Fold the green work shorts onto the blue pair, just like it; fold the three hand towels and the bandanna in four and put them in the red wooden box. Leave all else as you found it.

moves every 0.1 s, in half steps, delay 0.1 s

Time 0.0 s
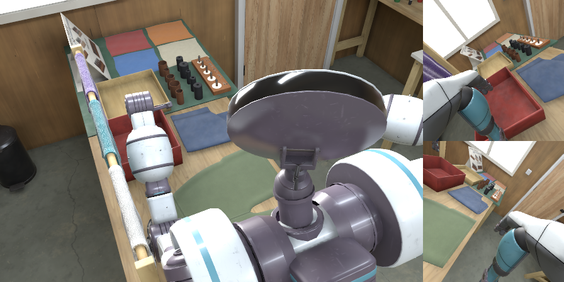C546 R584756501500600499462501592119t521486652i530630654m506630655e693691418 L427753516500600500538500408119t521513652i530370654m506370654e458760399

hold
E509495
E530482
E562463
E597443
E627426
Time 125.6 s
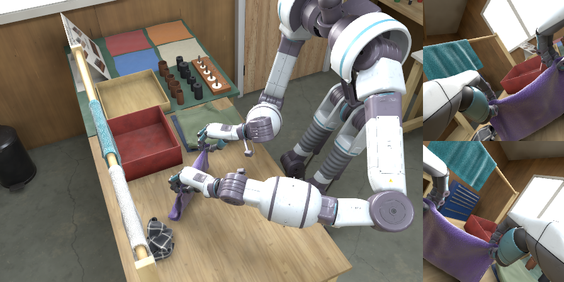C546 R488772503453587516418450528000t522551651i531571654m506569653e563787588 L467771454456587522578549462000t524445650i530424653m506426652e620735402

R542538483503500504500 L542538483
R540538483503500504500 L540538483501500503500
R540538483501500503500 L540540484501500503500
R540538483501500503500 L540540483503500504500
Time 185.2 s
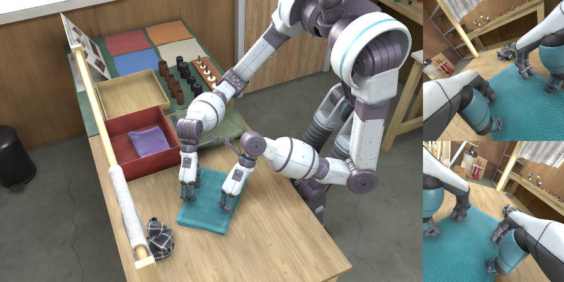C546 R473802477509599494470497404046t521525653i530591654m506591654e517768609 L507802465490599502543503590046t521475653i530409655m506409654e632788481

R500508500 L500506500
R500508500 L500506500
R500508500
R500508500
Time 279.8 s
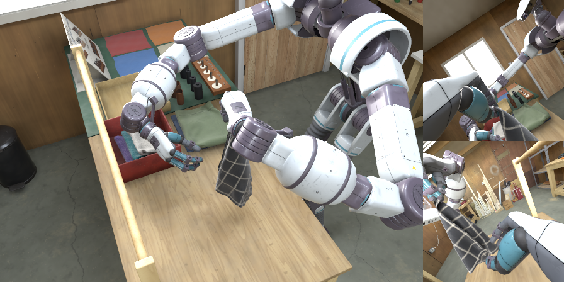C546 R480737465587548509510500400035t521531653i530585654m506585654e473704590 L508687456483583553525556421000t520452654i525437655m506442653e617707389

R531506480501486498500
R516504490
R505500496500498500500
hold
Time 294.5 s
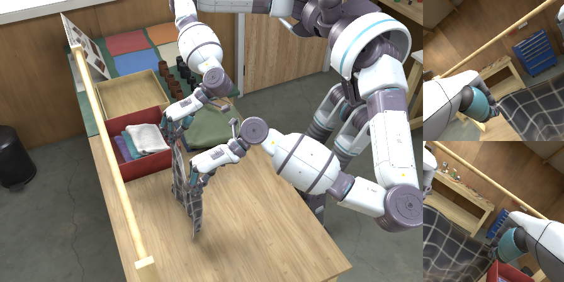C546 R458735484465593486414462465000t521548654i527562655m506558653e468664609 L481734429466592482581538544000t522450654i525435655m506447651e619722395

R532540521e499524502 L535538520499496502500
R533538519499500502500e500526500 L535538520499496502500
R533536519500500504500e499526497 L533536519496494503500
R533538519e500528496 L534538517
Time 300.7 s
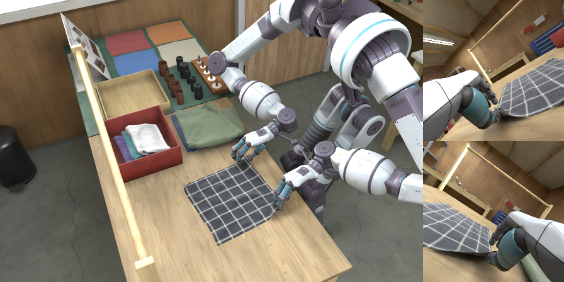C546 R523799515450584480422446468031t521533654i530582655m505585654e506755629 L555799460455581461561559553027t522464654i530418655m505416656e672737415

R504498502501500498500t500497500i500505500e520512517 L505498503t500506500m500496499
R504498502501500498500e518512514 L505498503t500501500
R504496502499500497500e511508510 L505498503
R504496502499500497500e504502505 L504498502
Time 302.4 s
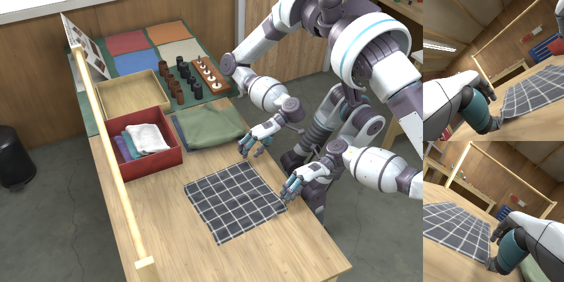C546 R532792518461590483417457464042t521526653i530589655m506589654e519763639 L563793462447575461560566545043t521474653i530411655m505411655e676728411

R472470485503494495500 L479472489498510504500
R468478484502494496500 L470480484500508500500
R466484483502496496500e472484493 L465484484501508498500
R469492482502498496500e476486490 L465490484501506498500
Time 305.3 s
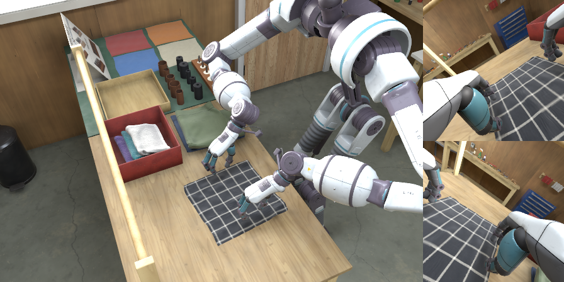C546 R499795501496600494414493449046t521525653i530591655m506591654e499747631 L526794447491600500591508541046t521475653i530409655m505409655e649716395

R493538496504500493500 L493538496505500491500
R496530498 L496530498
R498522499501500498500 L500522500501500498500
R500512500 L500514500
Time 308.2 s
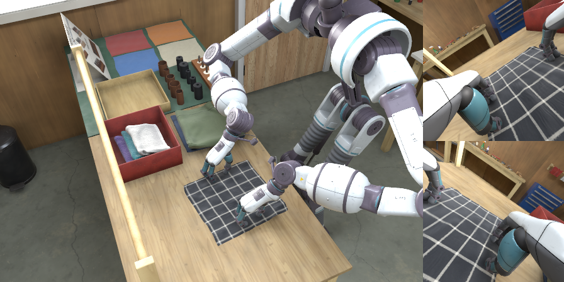C546 R498805500501600496414499449041t521526653i530586655m506588654e501749631 L526803447497600503591502541041t521474653i530412655m505413655e647721397

Rt501504500i500494500m500495500 Lt501495500i500505500m500505500
Rt501505500i500494500m500495500 Li500505500m500505500
Ri500494500m500495500 Lt501494500i500505500m500506500
Rt500505500i500494500m500495500 Lt501494500i500505500m500506500
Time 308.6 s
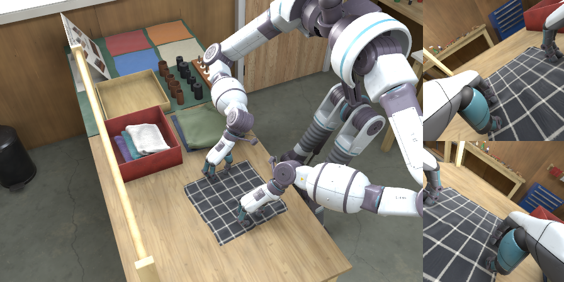C546 R498805500501600496414498449032t521529653i530579655m506582654e501749631 L526803447497600503591502541034t521473653i530419655m505419655e647721397

Rt500506500i500494500m500495500 Lt500493500i500505500m500506500
Rt500506500i500493500m500495500 Lt500493500i500505500m500506500
Rt500507500i500493500m500495500 Lt500492500i500505500m500506500
Rt500507500i500493500m500495500 L497506496t500491499i500505500m500506500
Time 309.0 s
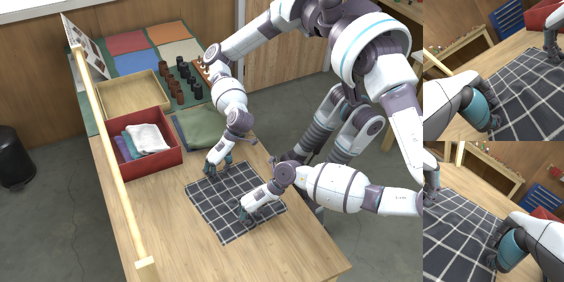C546 R498805500500600496414498449020t521533654i530571655m506575654e501749631 L526803447497600503591502541023t521469654i530425655m505427655e647721397

Rt500507499i500493499m500495500 Lt500490499i500505500m500506500
R496506500t500508500i500493499m500495500 Lt500491499i500506500m500506500
Rt500507500i500495499m500495500 Lt500492500i500506500m500506500
Rt500507500m500495500 Lt500493500i500506500m500506500
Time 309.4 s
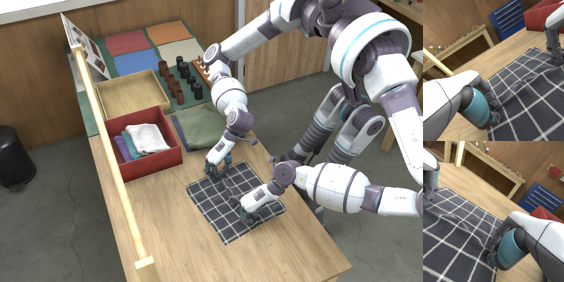C546 R498805500500600496414498449008t521538654i530563655m506570655e501749631 L526803447497600503591502541010t521462654i530431655m505433655e647721397

Rt500508499m500495500 Lt500492499i500506499
Rt500509499m500495500 Lt500491499i500506499
Rt500509499m500495500 Lt500491499
R500508500t501513496i499493497m500497498 Lt500493499
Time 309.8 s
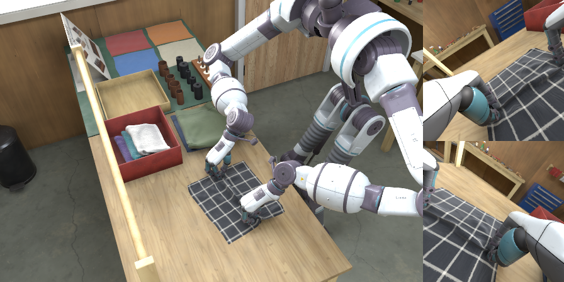C546 R498804500500600496414498449000t521543654i530562655m506564655e501749631 L526803447496600503591502541000t521457654i530437655m505439655e647721397

Rt502523492i499486494m501493496 Lt501486496i500508497m501504498
Rt503530488i499481492m501490495 Lt502476492i499514494m501507496
R497506501 Lt503469488i498519492m501510494
hold
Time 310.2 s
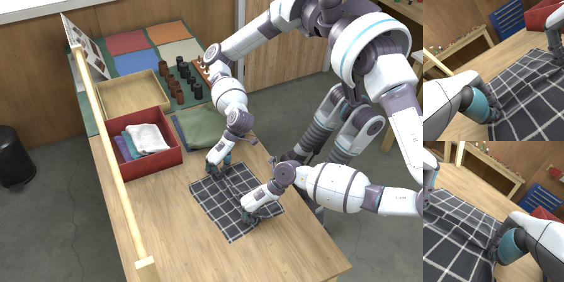C546 R498805500500600496414498449000t521546654i528560654m506562654e501749631 L526803447496600503591502541000t522455654i531437655m506440654e647721397

hold
Lm501505497
Li492515493
R497508501
L500508500
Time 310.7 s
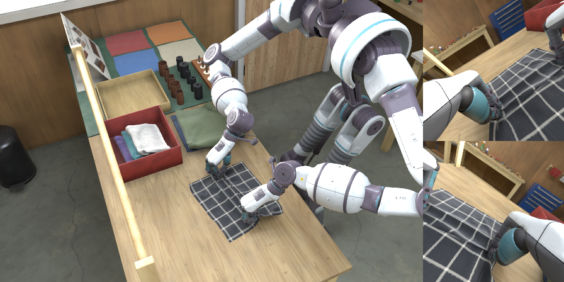C546 R498805500500600496414498449000t520545654i527560654m506560654e501749631 L526803447496600502591503541000t522454654i536441654m506443653e647721397

hold
hold
R499506502
hold
L501506498
R499508502
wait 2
L498508499
R499506502
hold
R497508501 L501506498
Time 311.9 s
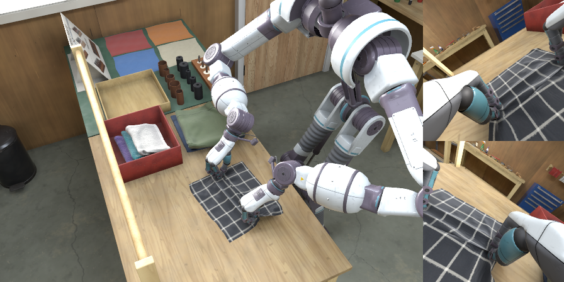C546 R498805500500600496414498449000t520545654i527560654m506560654e501749631 L526803447496600503591503541000t522454654i536441654m506443653e647721397

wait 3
R499496502 L501496498
R499482502501500503500 L501482498499500502500
R499462502499500506500 L501462498498500504500
R501450503496500507500e490486502 L502450501495500504500
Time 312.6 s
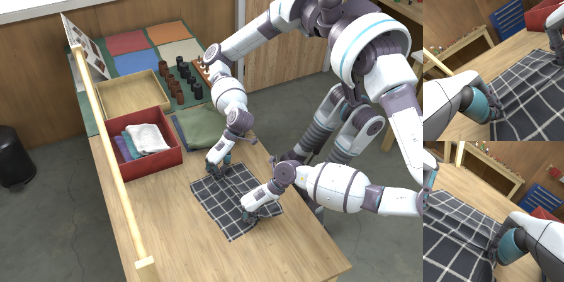C546 R498803500500600496414498449000t520545654i527560654m506560654e501749631 L526802447496600502591503541000t522454654i536441654m506443653e648720397

R502444501495500509500e488484501 L502446501495498506500
R500446500495500511500e491486500 L500446500495500511500
R496446498494500512500e491490500 L497446496494500512500
R495446497494500512500e491490500 L496448495493500514500
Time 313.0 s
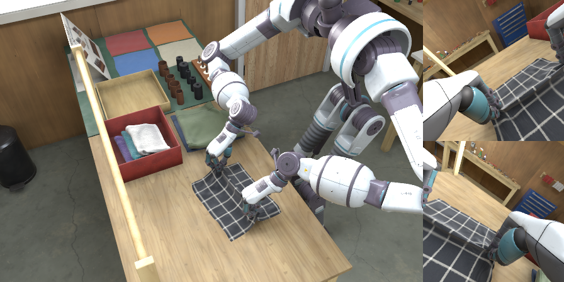C546 R498791500492599492414489449000t520545654i527560654m506560654e498746631 L526790447489599498590510541000t522454654i536441654m506443653e650714394

R493448496493500514500e492490498 L493448496493500514500
R491446495493502514500e491490495 L488448494493500514500
R487452498495506513500e491494491 L482450495494504512500
R485454499497510510500e492496485 L474454493495510509500
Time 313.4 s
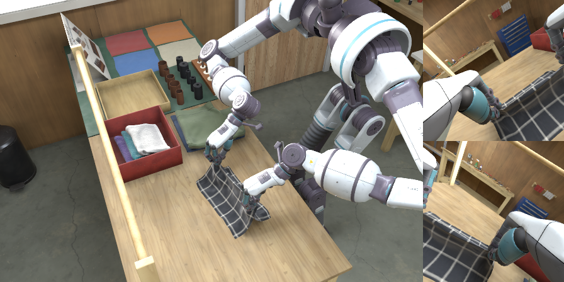C546 R496780499483598487415479451000t520545654i527560654m506560654e497744630 L523779446480598493589521541000t522454654i536441654m506443653e651710393

R481458502498512508500e494496486 L467458494496514507500
R479462505497514505500e493496487 L460464495499512506500
R480468508497512505500e493496492 L456468498499512506500
R481472511499512506500e495496493 L454470499497512505500
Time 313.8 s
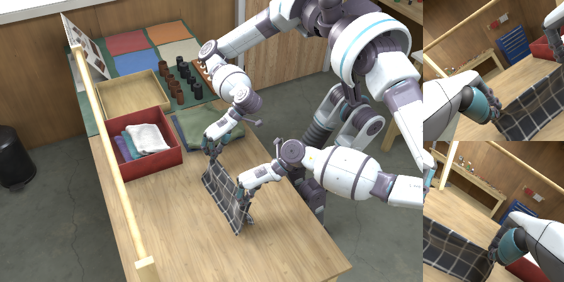C546 R492771499477596487413474459000t520546654i527560654m506560654e495743628 L516771445474596493591526533000t522454654i536441654m506443653e648708392

R480476512499512506500e496496494 L452474498497512505500
R481480511498514504500e497498492 L449480499500514504500
R482488509498516504500 L448488500500516504500
R484492510500520504500 L446494499498520504500
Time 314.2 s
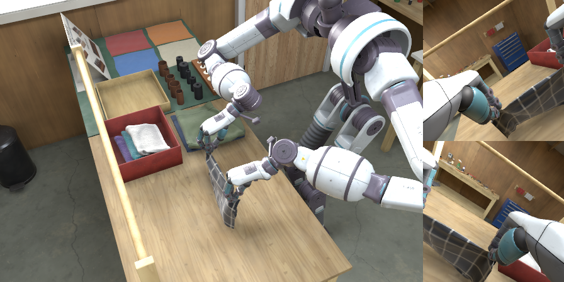C546 R488767502473595488410470467000t520546654i527560654m506560654e495743627 L506766444471596495593529524000t522455654i536441654m506443653e643711392

R486498509501522503500 L445498501499522502500
R487498507500524500500 L444496500501524503500
R486498506500524500500 L445498503502524501500
R487498507500524500500e500510469 L445500503500524500500
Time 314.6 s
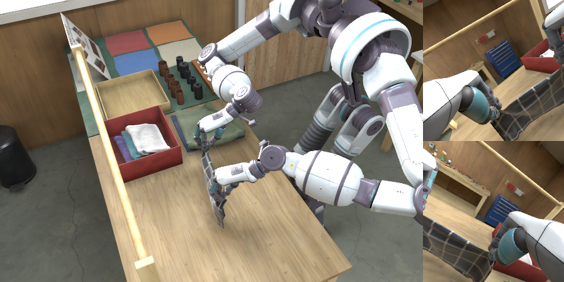C546 R484766503470595492407469481000t520546654i527560654m506560654e496746622 L495765445469595499595531509000t521454654i536441654m506443653e636714392

R488498505502524501500e499506468 L443498507500524500500
R488500505502522501500 L445498506502522501500
R491500504500518500500 L454496506502518501500
R496500503501514498500e513522480 L466500505502514501500
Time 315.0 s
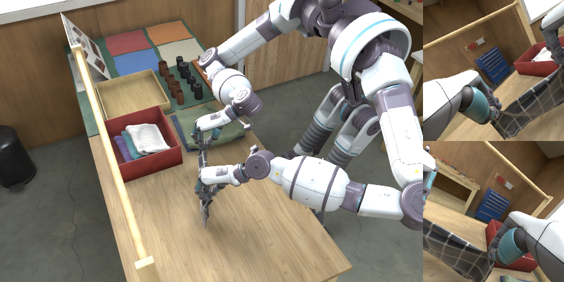C546 R482765505469595497405469496000t520546654i527560654m506560654e497748616 L484764446470595504595530494000t521454654i536442654m506442653e627715392

R498496499500512500500e554564474 L470498505499512502500
R495498502502512501500e600604468 L468498506499512502500
R494504508502516501500e624616460 L461500507500516500500
R490504511501520503500e621600448 L451500508502518501500
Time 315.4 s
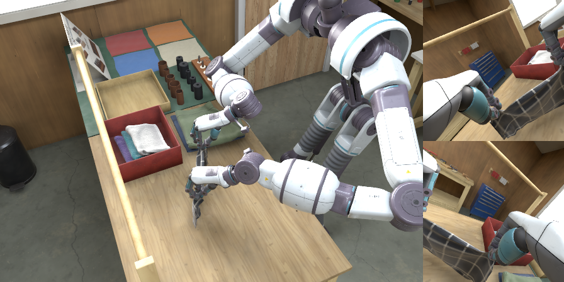C546 R481765505470595500405470504000t520546654i527560654m506560654e513764610 L477764447470595506594531485000t521454654i536442653m506442653e621716392

R491502509501522503500e611580442 L445500510502520501500
R492502507501522503500e595560443 L444500512500520500500
R495500506501520503500e578542448 L450496510500520500500
R497502505501516503500e563532456 L457500509500516500500
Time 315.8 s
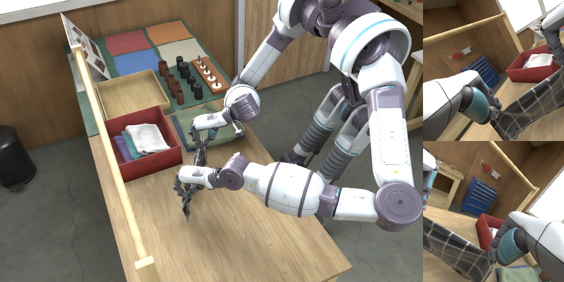C546 R479765507470595504406470518000t520546654i527560654m506560654e532777599 L466764449471595511591531472000t521454654i536442653m506442653e609716393

R498500504501512503500e547520466 L467498508500512500500
R499502502502510501500 L477500506500508500500
R499500502e514504487
L497502501
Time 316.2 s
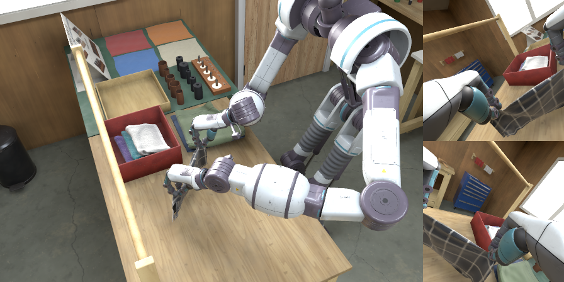C546 R479765508470595507408469526000t520546654i527560654m506560654e539780594 L460764451472595513588531465000t521454654i536442653m506442653e604716394

hold
hold
hold
hold
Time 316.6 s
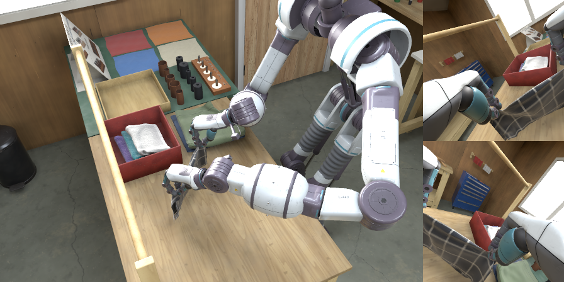C546 R479765508470595507408469526000t520546654i527560654m506560654e539780594 L460764451472595513589531465000t521454654i536442653m506442653e604716394

hold
R505508498501500503500 L505510498501500503500
R511518497502500505500 L511520497502500505500
R519532494503500508500 L519534494503502508500
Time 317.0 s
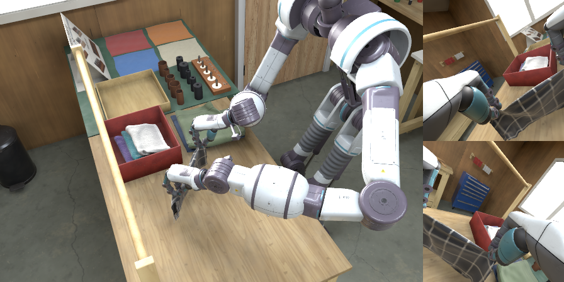C546 R479767507468594508409467525000t520546654i527560654m506560654e540781595 L461766450470595513588532465000t521454654i536442653m506442653e605716394

R522538491502498510500 L522536493504502509500
R527540491502498510500 L527542491503500508500
R530536490503500508500 L528538490503500508500
R532534490504500506500 L531534489503500508500
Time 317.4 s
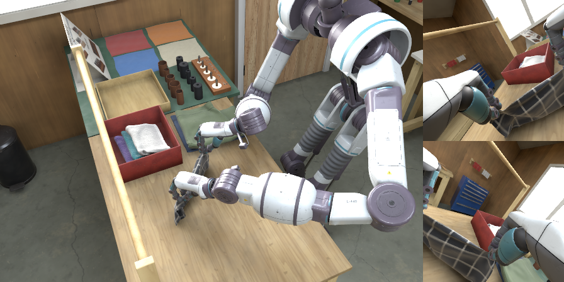C546 R484774506462592509411461524000t520546654i527560654m506560654e545783598 L465773449465592515586538466000t521454654i536442653m506442653e612718394

R533534488502500505500e536514500 L533534488503500508500e535490493
R535532489502500505500e554518496 L536532487502500505500e533488492
R538532488502500505500e554516496 L536530487502500505500
R537528485503500508500e540512496 L538528488504500506500
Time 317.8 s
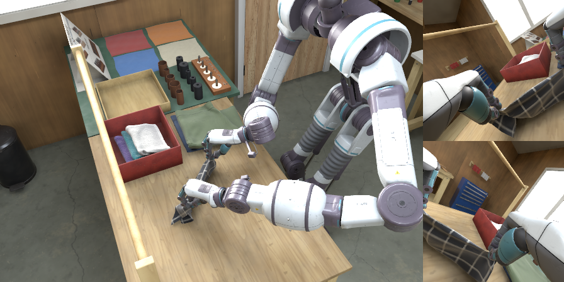C546 R491780503459590510413457524000t520546654i527560654m506560654e554786597 L472780447461590517584543466000t521454654i536442653m506442653e619716392

R536530487e547512497 L538530488504500506500
R538532488502500505500e562516494 L536530487502500505500
R536530487502500505500e555512494 L536528487502500505500
R535530489504500506500 L535530489502500505500e520480492
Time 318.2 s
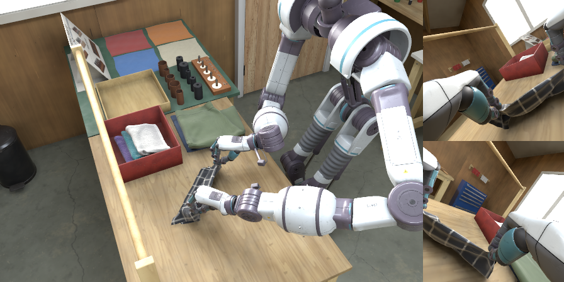C546 R499787501455588511415453523000t520546654i527560654m506560654e564789596 L480786444457588518582547467000t521454654i536442653m506442653e625713391

R530526490502500505500 L531526489502500505500e525498499
R527526491502500505500 L529526492e535526511
R528524490 L529526492503500504500e545546521
R530522490501500503500 L530524490e550550526
